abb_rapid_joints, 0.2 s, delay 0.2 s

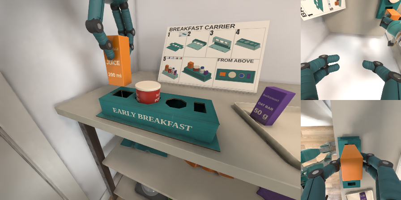R joints 130 10 -82 69 108 -85 87, 410 194 161, 2 1 -100, 100 -2 2, 32, tips 0 -24 145, 12 25 146, -12 24 146. L joints 156 41 -113 60 -74 109 -149, 567 192 436, 21 53 -82, -98 12 -18, 49, tips 0 34 131, 12 -32 132, -12 -33 132. Torso joints 429. Base. Head 20 28. Camera 188 31 171, 83 30 -47, 34 -94 0
T_ROB_R: MoveAbsJ [130.3,9.7,-82.4,68.8,108.0,-84.6,86.5], vmax, fine, tool0;
T_ROB_R: g_MoveTo 31.8;
T_ROB_R: Set_thumb [0.0,-24.4,144.6];
T_ROB_R: Set_index [11.5,24.7,146.1];
T_ROB_R: Set_middle [-11.5,24.3,146.3];
T_ROB_L: MoveAbsJ [156.0,41.1,-113.3,60.4,-74.3,109.0,-149.4], vmax, fine, tool0;
T_ROB_L: g_MoveTo 49.5;
T_ROB_L: Set_thumb [0.0,33.9,130.8];
T_ROB_L: Set_index [11.5,-32.5,132.1];
T_ROB_L: Set_middle [-11.5,-32.7,132.1];
Set_torso [429.2];
Set_base [0.0,0.0,0.0];
Set_head [19.7,28.1];

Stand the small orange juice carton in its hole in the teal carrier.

T_ROB_R: MoveAbsJ [129.3,9.9,-83.6,72.2,105.7,-82.6,88.3], vmax, fine, tool0;
T_ROB_R: g_MoveTo 17.2;
T_ROB_R: Set_thumb [0.0,0.7,134.6];
T_ROB_R: Set_index [11.5,3.7,139.1];
T_ROB_R: Set_middle [-11.5,3.3,139.3];
T_ROB_L: g_MoveTo 50.0;
T_ROB_L: Set_thumb [0.0,34.2,131.3];
T_ROB_L: Set_index [11.5,-32.8,132.2];
T_ROB_L: Set_middle [-11.5,-33.3,132.3];
Set_base [0.1,-0.1,0.0];
Set_head [19.8,28.1];
